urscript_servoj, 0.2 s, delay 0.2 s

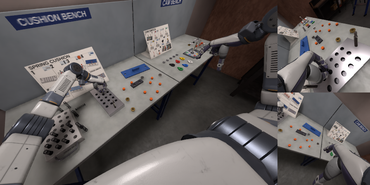R joints -13 69 64 116 83 -106 7, 352 -516 337, 0 0 -100, 100 0 0, 96, tips 15 -12 123, 23 106 124, 6 106 125, -10 41 66, -21 39 60. L joints 65 10 -53 50 79 -78 -54, 654 26 74, -6 5 -100, -12 99 6, 8, tips 15 -34 124, 24 -56 125, 6 -58 125, -10 -43 56, -22 -42 51. Torso joints 719. Base. Camera 120 -32 587, 59 -27 -76, -41 -91 0
servoj([-0.2348, 1.2104, 1.1223, 2.0189, 1.4520, -1.8542, 0.1251]) # right
rq_move(0) # right
set_thumb([0.015, -0.012, 0.123]) # right
set_index([0.023, 0.106, 0.124]) # right
set_middle([0.006, 0.106, 0.125]) # right
set_ring([-0.010, 0.041, 0.066]) # right
set_little([-0.021, 0.039, 0.060]) # right
servoj([1.1420, 0.1717, -0.9250, 0.8741, 1.3855, -1.3659, -0.9381]) # left
rq_move(234) # left
set_thumb([0.015, -0.034, 0.124]) # left
set_index([0.024, -0.056, 0.125]) # left
set_middle([0.006, -0.058, 0.125]) # left
set_ring([-0.010, -0.043, 0.056]) # left
set_little([-0.022, -0.042, 0.051]) # left
set_torso([0.719])
set_base([0.000, 0.000, 0.0000])

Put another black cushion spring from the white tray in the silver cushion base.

servoj([-0.2351, 1.2112, 1.1212, 2.0180, 1.4513, -1.8533, 0.1246]) # right
set_ring([-0.010, 0.041, 0.067]) # right
servoj([1.0873, 0.2181, -0.9038, 0.9663, 1.3850, -1.3111, -0.9482]) # left
rq_move(255) # left
set_thumb([0.016, -0.047, 0.120]) # left
set_index([0.022, -0.049, 0.122]) # left
set_middle([0.006, -0.053, 0.123]) # left
set_ring([-0.010, -0.044, 0.055]) # left
set_little([-0.021, -0.041, 0.051]) # left
set_base([0.000, 0.000, 0.0001])
